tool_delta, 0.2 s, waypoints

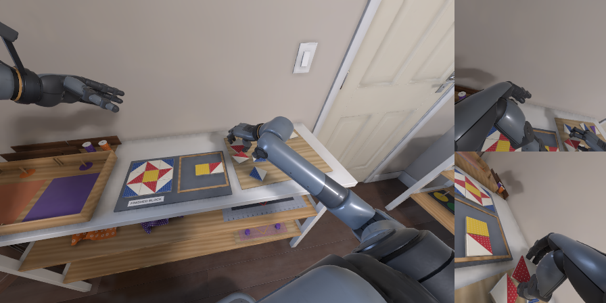R 45 442 521, -11 93 35, -75 -31 59, 47, tips 17 13 124, 26 76 124, 6 76 124, -13 42 58. L -290 193 399, 77 58 25, 42 -17 -89, 96, tips 17 13 122, 29 -106 124, 6 -107 125, -18 -107 121. Camera 531, 0 68 73, 100 0 0

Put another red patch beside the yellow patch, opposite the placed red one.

R561540501496505466485t500505500i500497500m500497499r500499501 L500500500
